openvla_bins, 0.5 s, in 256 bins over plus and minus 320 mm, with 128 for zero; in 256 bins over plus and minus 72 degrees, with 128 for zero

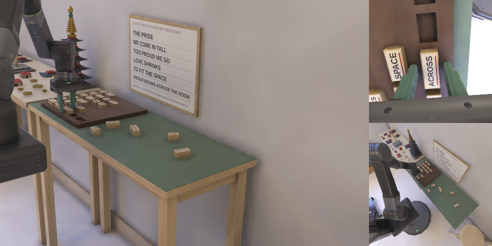R -459 -59 1754, -4 94 34, -77 19 -61, 38. Base. Camera 1324, 3 -94 -34

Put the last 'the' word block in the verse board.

150 120 113 128 118 125 88 128 128 128
